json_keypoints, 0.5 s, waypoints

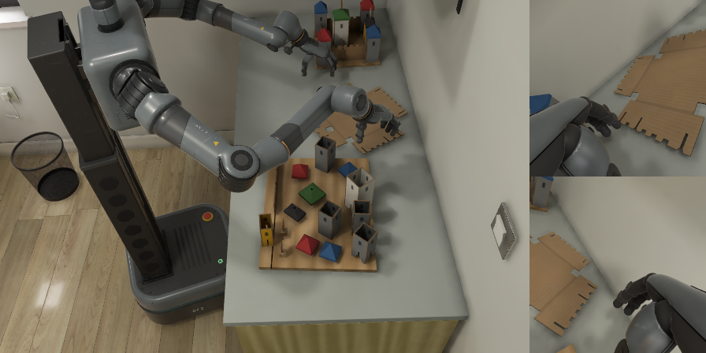R 683 -280 153, 1 1 -100, 98 20 1, 75, tips 17 1 124, 28 91 125, 6 93 125, -17 92 121. L 669 135 74, 1 0 -100, -95 32 -1, 82, tips 17 2 123, 28 -96 125, 6 -96 125, -17 -96 121. Base. Camera 155 -1202 1232, 13 63 -77, 95 -29 -8
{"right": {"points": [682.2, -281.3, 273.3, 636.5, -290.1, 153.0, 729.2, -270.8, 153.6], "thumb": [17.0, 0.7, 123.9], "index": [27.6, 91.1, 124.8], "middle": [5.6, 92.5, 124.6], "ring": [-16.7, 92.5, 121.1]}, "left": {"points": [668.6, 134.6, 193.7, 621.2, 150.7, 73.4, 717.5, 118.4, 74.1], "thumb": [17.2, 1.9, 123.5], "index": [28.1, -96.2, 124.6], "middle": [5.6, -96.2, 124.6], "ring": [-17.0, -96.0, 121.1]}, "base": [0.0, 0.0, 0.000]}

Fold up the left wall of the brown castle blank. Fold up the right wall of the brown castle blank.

{"right": {"points": [707.6, -268.7, 236.6, 675.0, -274.7, 116.2, 742.6, -261.0, 117.0], "thumb": [17.1, 13.2, 123.9], "index": [26.8, 78.2, 124.9], "middle": [5.6, 77.8, 124.6], "ring": [-15.8, 78.5, 121.2]}, "left": {"points": [667.6, 134.3, 183.3, 627.6, 148.3, 63.0, 709.4, 120.7, 63.6], "thumb": [17.2, -5.6, 123.9], "index": [27.6, -89.9, 125.2], "middle": [5.6, -92.4, 124.6], "ring": [-17.1, -93.5, 121.1]}, "base": [0.1, 0.0, -0.001]}
